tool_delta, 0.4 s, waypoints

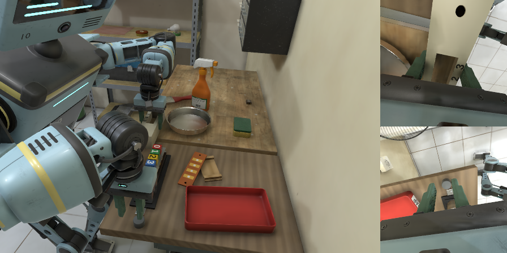R -111 465 358, -1 100 0, -99 -1 13, 31. L -128 531 812, 0 100 0, -99 0 13, 59. Base. Camera 563, 2 55 84, 100 -4 0

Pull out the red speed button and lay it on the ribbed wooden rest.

R500500500500500500500 L500500498500500500516 B500500500
